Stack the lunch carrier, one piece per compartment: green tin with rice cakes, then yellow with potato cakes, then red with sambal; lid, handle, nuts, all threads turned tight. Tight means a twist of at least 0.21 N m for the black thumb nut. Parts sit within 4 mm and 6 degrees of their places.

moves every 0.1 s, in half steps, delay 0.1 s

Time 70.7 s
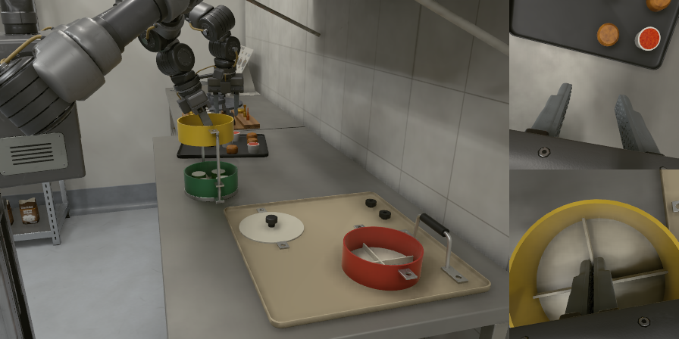C521 R476583533538591514533500406002e473486478 L480584595499599517600500506049e425494601

R503500501
hold
R500498500501500502500
hold
R499498498
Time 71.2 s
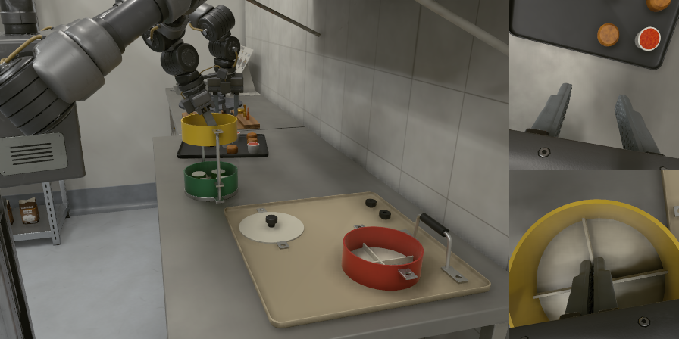C521 R477583534537592514533501406002e474487478 L480584595499599517600500506049e425494601

R497500499
R495504498
R496508500
R497510499
R499510498
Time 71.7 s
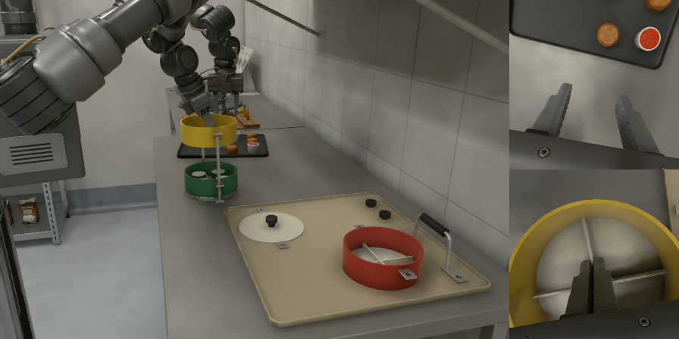C521 R476584534537592514533501406002e474487478 L480583595499599517600500506049e425494601

R499508498
R500508500
R500508500
R500510500
R497510499
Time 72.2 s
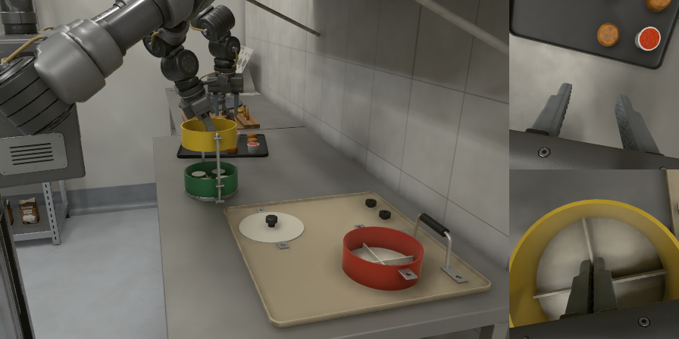C521 R476587534537592514533501406002e474489479 L480583595499599517600500506049e425494601

R497508499
hold
hold
hold
R500514500
R500534500e502518513
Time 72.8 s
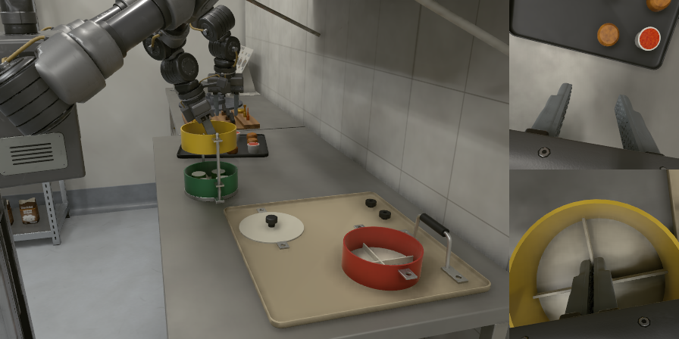C521 R476588534537592514533501406002e475491480 L480583595499599517600500506049e425494601

R500554500
R500560500
R500556500
R501542497
R499530498
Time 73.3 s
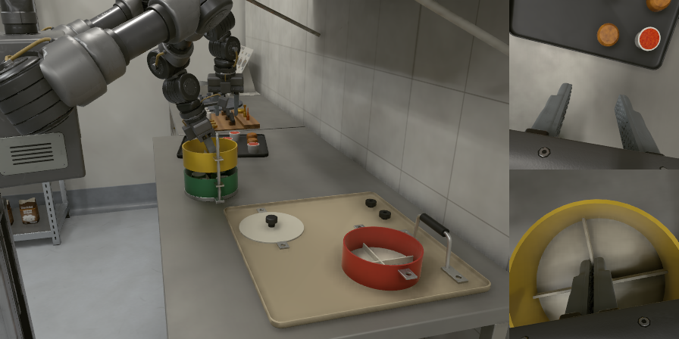C521 R476603534537592514533501406002e476501485 L480584595499599517600500506049e425494601

R499520498499500498513e507524505
R500510500
hold
hold
hold
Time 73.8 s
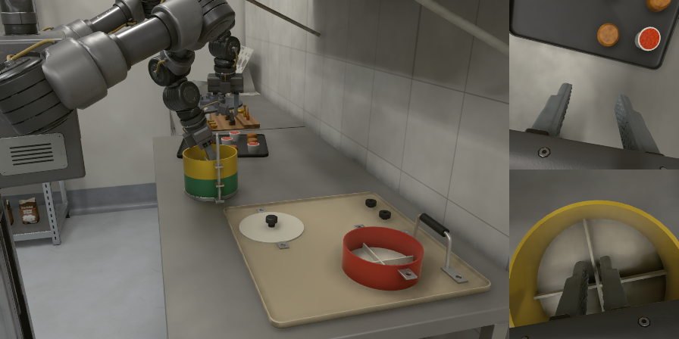C521 R477606534538591514533500406015e477504486 L480583595499599517600500506049e425494601

hold
R499478498 L505506511503514501505
R499452498 L511514521503530501500
R499422498500510500500 L516524537504546500500
R505406493500522500500 L521528546504558498500
R529420474500530500500 L523530551505566497500e489526530
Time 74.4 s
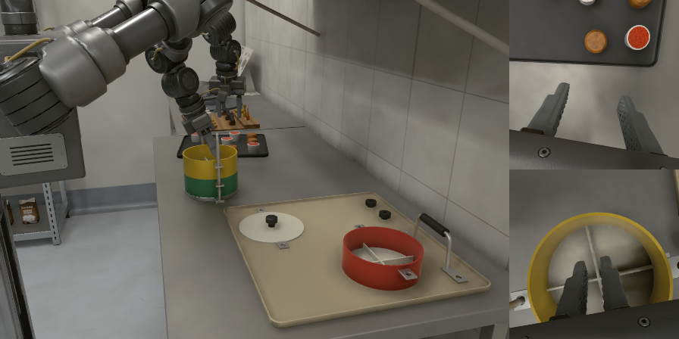C521 R477594533539591512529500404015e476498483 L482587600503598519598501482054e425496602

R560448450500532500500 L523532551505568497500e484538539
R578484432498528501500 L525534550505566497500e481544543
R582504423498524501500 L529534548505566497500e477546543
R575512413500522500500 L527530549504568496500e477540539
R561514409500520500500 L523530546504568496500e476542537
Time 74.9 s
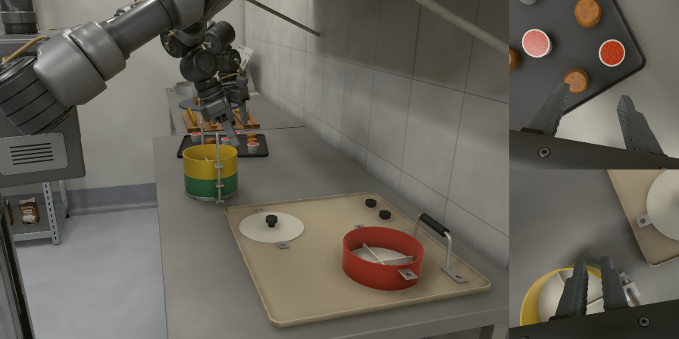C521 R493586519540592502505500400015e482490471 L489595613516597517572501430054e421505611

R551512400500520500500 L522530547504568494500e477542534
R544512397500520500500 L523532546504568494500
R538514393500520500500e530500422 L524532548504568494500e485538523
R534514393500520500500e527500424 L523530545502568495500e490540516
R531514393500520500500e523502421 L521532546499568494500e499546512
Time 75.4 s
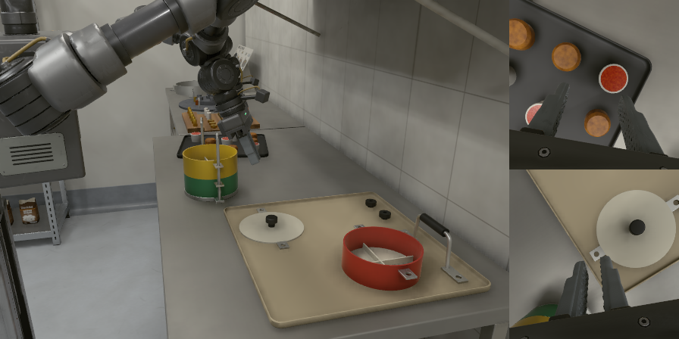C521 R505590493540592496487501401015e492492451 L495603625528596506520501402054e417515618

R528514392498520501500 L521532546499568494500e512544501
R526516400498520501500 L521530541499562494500e524546490
R523516408500518500500 L519526537500558496500e534544483
R518518433500512500500 L514520529500544496500e533536481
R511518459500508500500 L509512518500530496500e523526479
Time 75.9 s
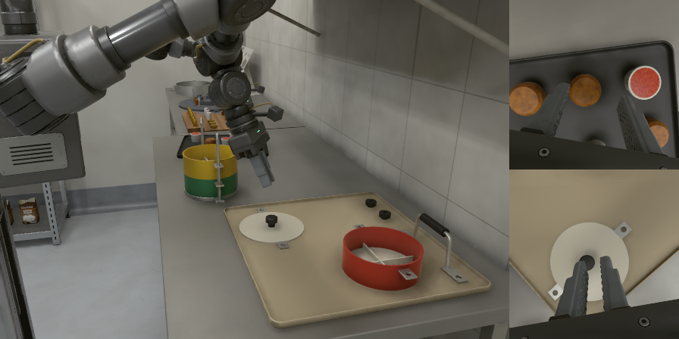C521 R512594467538592489471501404015e497493430 L500611636531594488465500406054e421526617

R503512483 L503506510501514497500
R500504496
hold
L500498500500500500500
hold
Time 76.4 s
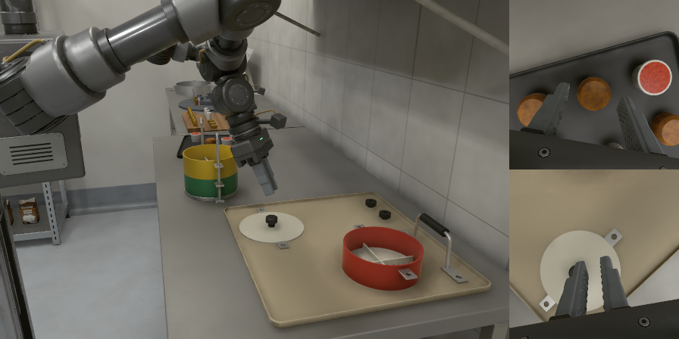C521 R513596464538592488469501405015e499495426 L500612638531594486456500410054e424530615

hold
hold
L501514497
L503528496
L503534496
L502526499
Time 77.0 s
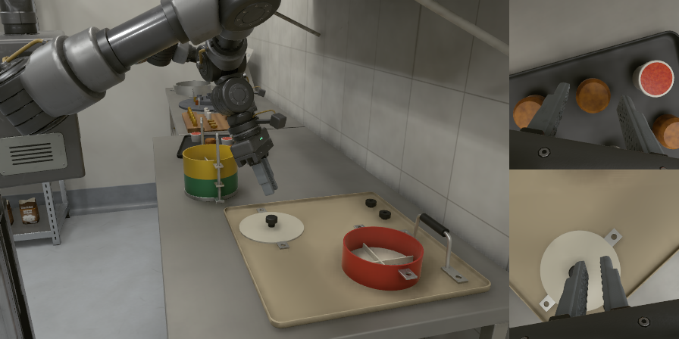C521 R512596464538592488469501405015e499495426 L501615637531594485456500410054e425532615

L499516498
hold
hold
L500498500498500501480
hold
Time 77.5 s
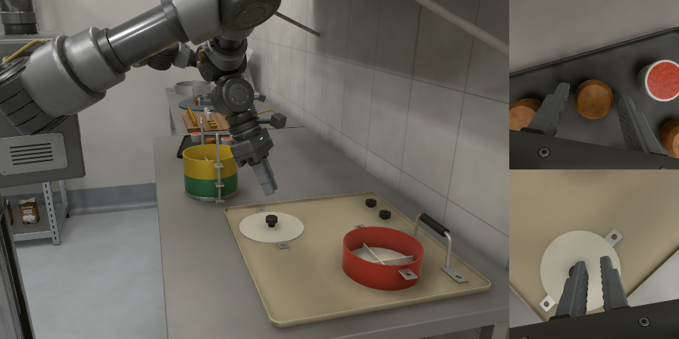C521 R513596464538592488469501405015e499495426 L501619637531594485456500410054e425534614

hold
hold
hold
hold
hold
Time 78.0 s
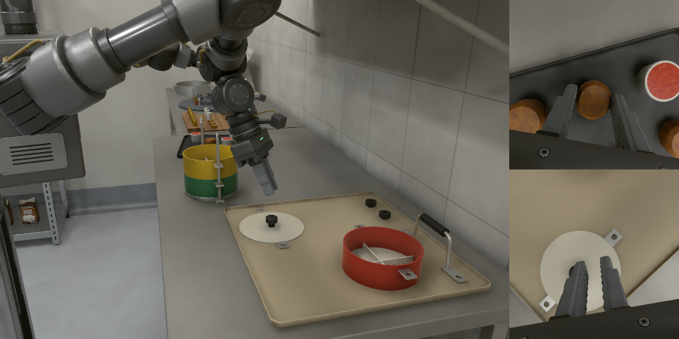C521 R513596464538592488469501405015e499495426 L501618637530594485456500410038e426534614

hold
L500476500
L498448496
L498418483
L492410462
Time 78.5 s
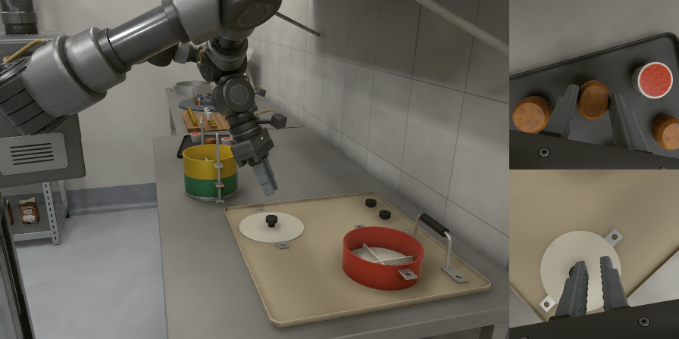C521 R513596464538592488469501405015e499495426 L501612637530594485456500410035e425531615

L487424430
L481452404
L480472389
L480480389500500500500
L481482386
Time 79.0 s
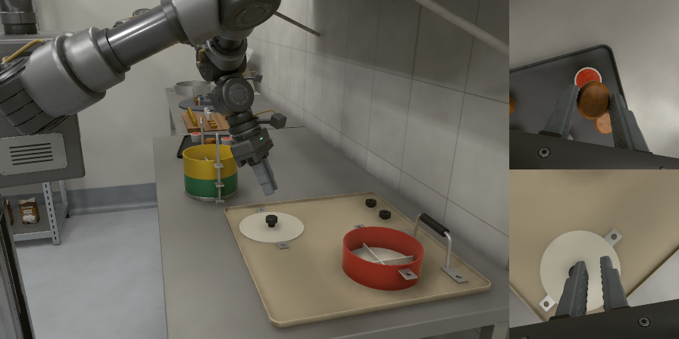C521 R513596464538592488469501405015e499495426 L497598616531594485456500410035e415517620

L482482384
L480480385
L480482385e511478486
L478482386
L478482386
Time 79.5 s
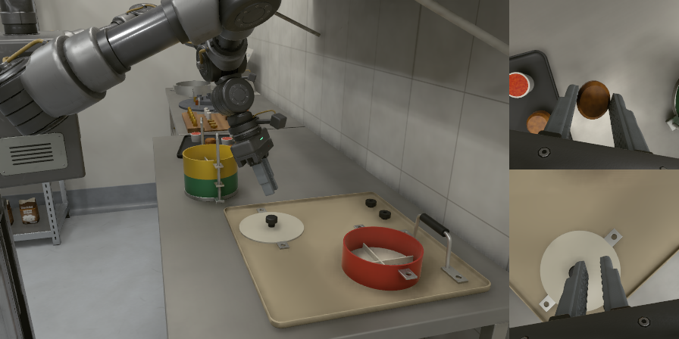C521 R513596464538592488469501405015e499495426 L492593586531594486457500410035e414513619

L481482386
L481482386
L480482385500500500500
L478482386e544472449
L480482385e546470441
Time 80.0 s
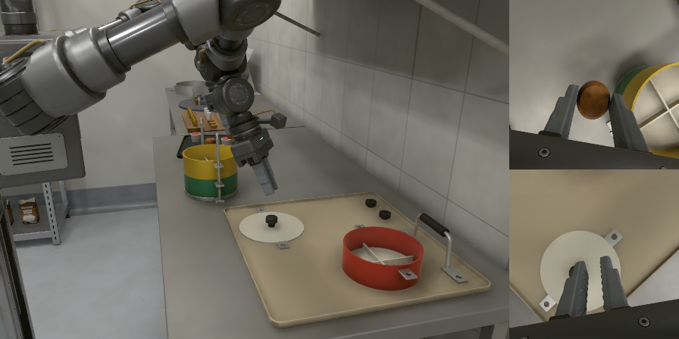C521 R513596464538592488469501405015e498495426 L487588557531594486457501410035e423508611

L481482386e547472434
L481492391e548482431
L483504403e545492435
L489518434e535504453
L492524466
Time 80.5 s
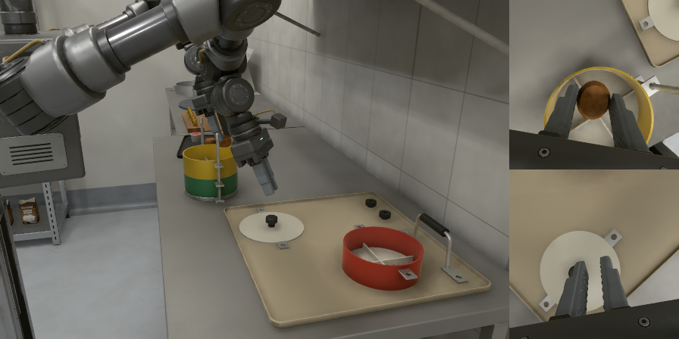C521 R513596464538592488469501405015e499495426 L482587530531594486457501410035e435502594

L496518488
hold
L500502500
L500500500
hold
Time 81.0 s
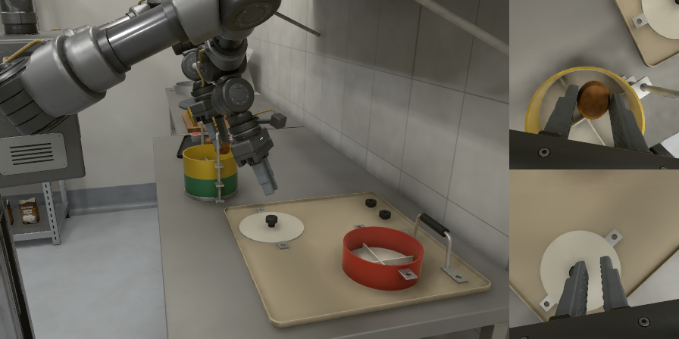C521 R513596464538592488469501405015e499495426 L481590527530594486457500410035e438504591

L500510500499500498500
L499532498
L499546498
L502550499
L502542499
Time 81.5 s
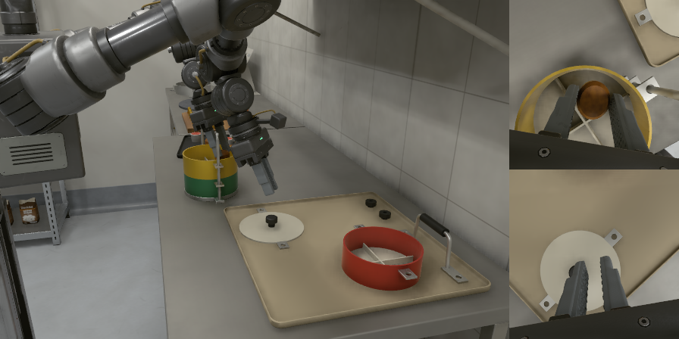C521 R513596464538592488469501405015e499495426 L481596527531594485457500410035e440508591

L500534500
L497520499500500500514
L498508501
hold
hold
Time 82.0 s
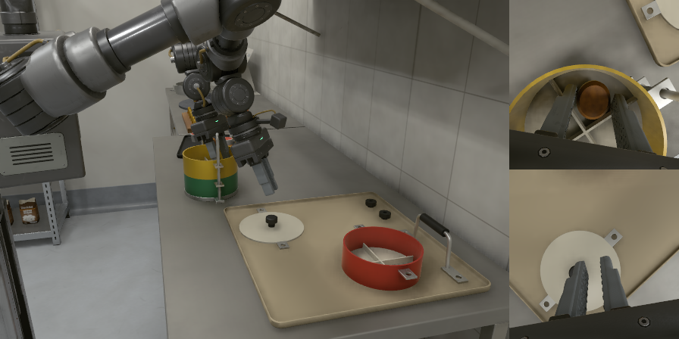C521 R513596464538592488469501405015e499495426 L482603527531594485457500410049e441514591

hold
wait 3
L500478500
L498454501501496502500
L496430504503482510500
L494426514505466520505e490428467
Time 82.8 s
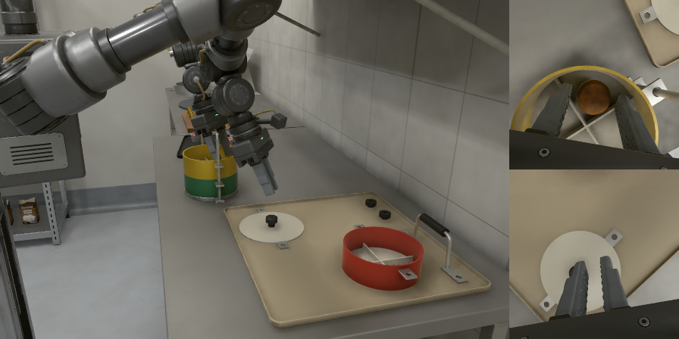C521 R513596464538592488469501405015e499495426 L481597527530594486459500409049e440510591

L489446548507460523500
L482478583506464521500
L479504609505472518500
L480518615503478514500
L479524614502482513500
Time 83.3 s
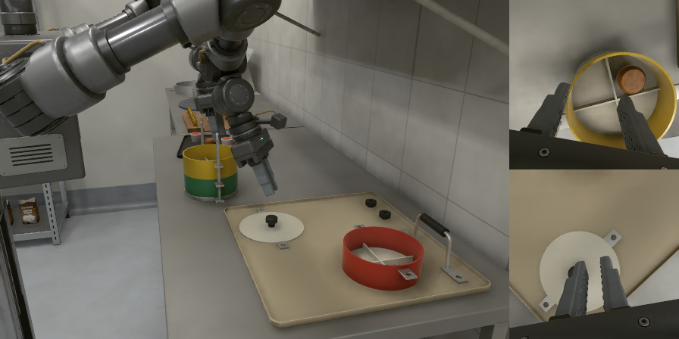C521 R513596464538592488469501405015e498495426 L478589545516599498487500401054e435501593

L478522607501482511500
L480520607501482511500e456512556
L479520609501482511500
L479520609501482511500
L479522609499482512500
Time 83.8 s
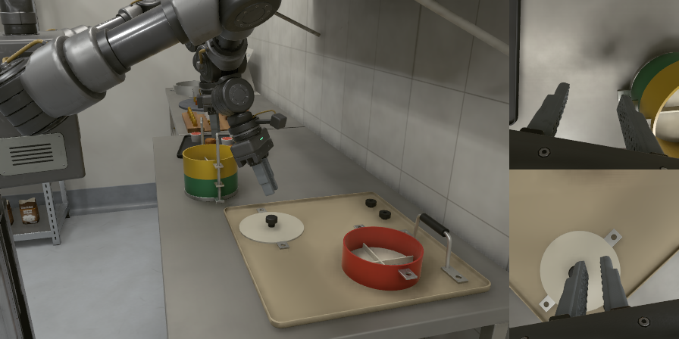C521 R513596464538592488469501405015e498495426 L472594573506600500503500400054e424505608

L480522607499482512500
L481522608499480512500
L480520607499482512500e472512525
L480520607499482512500e477510521
L480518607500482509500e484516517
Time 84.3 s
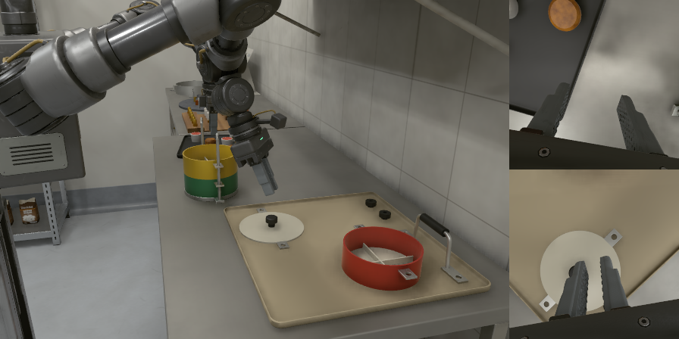C521 R513596464538592488469501405015e498495426 L467600601496600498520499402054e415510618

L479520605498482510500e490516512
L480522607498482510500
L481524604498482510500
L482532597498484510500
L485538581497486508500
